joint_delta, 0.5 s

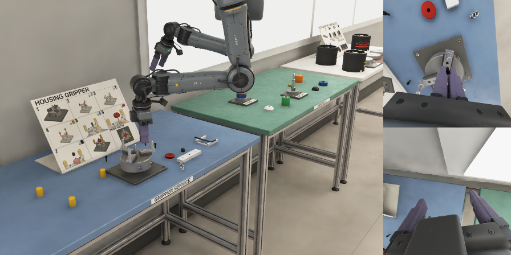R joints -13 -2 10 122 9 -83 -7, 427 -332 263, 43 -10 -90, -21 -98 0, 94. L joints -15 0 3 106 27 -91 1, 331 296 128, 0 0 -100, -50 87 0, 8. Torso joints 707. Base. Camera -79 1684 727, 15 -92 -36, -99 -16 -1

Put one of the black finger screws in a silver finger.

R500499501500500500499500 L499490505481495523494492 B500500500
